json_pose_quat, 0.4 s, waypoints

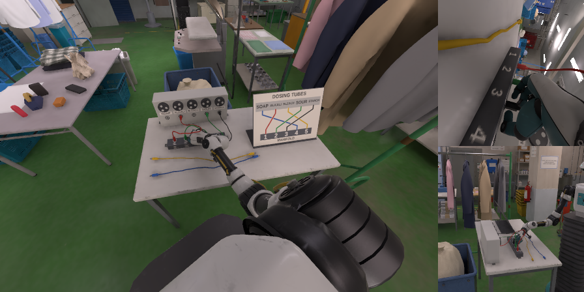R 625 -290 866, 80 -34 -49, 42 90 6, 14, tips 18 27 107, 17 68 108, 6 44 75, -10 40 66, -22 40 59. Base. Head -35 50. Camera 58 -48 1506, 52 -37 -77, -58 -81 0
{"arm": {"position": [0.625, -0.290, 0.866], "rotation": [0.499, 0.202, 0.839, -0.085], "gripper": 0.014, "thumb": [0.018, 0.027, 0.107], "index": [0.017, 0.068, 0.108], "middle": [0.006, 0.044, 0.075], "ring": [-0.010, 0.040, 0.066], "little": [-0.022, 0.040, 0.059]}, "base": [0.000, 0.000, 0.000], "head": [-0.618, 0.873]}

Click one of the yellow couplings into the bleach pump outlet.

{"arm": {"position": [0.588, -0.274, 0.918], "thumb": [0.018, 0.026, 0.107], "middle": [0.006, 0.044, 0.074], "little": [-0.021, 0.040, 0.059]}}
